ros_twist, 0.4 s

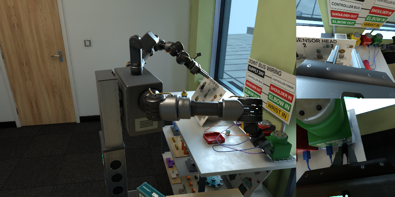R 677 -326 855, 55 -10 -83, -18 -98 0, 16. L 586 181 1150, 74 -35 -57, -42 -91 0, 40. Base. Camera -230 -1131 1601, 26 89 -38, 96 -29 -2

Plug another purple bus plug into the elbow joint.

right_twist: {linear: {x: 0.006, y: -0.001, z: 0.000}, angular: {x: 0.00, y: 0.00, z: 0.00}}
right_gripper: {position: 0.000}
left_twist: {linear: {x: 0.000, y: 0.000, z: 0.000}, angular: {x: 0.00, y: 0.00, z: 0.00}}
left_gripper: {position: 0.040}
cmd_vel: {linear: {x: 0.000, y: 0.000}, angular: {z: 0.000}}
